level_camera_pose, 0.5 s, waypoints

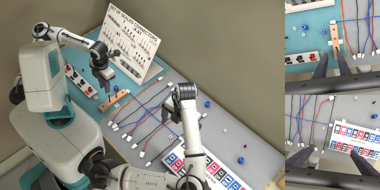R 140 1043 580, 0 100 0, 74 0 -67, 128. L -181 1153 875, 0 100 1, 67 1 -74, 30. Base. Camera 1278, 0 81 59, 100 0 0
R535761395500600500574500433128 L455788469500600501567501426030 B500500500

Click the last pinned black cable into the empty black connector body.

L458789466500600500567500426030 B499500500
